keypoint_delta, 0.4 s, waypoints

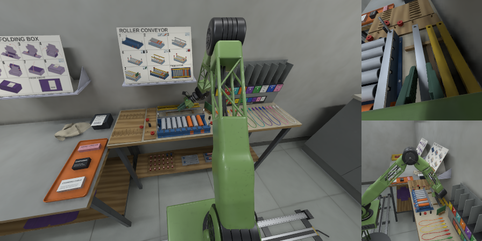R -25 594 805, -78 62 -12, -15 0 99, 21. Base. Camera 627, 0 66 75, 100 0 0

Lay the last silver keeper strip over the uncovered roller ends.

R512416422499501508502501490 B500500500
